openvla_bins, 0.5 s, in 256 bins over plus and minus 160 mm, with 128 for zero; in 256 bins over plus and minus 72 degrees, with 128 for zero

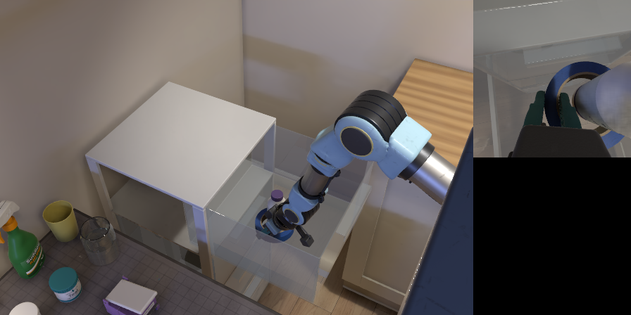R 76 211 1371, -31 39 87, 72 -50 48, 19. Camera 1796, -3 -71 -70

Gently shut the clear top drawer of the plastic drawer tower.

128 128 128 128 128 128 108
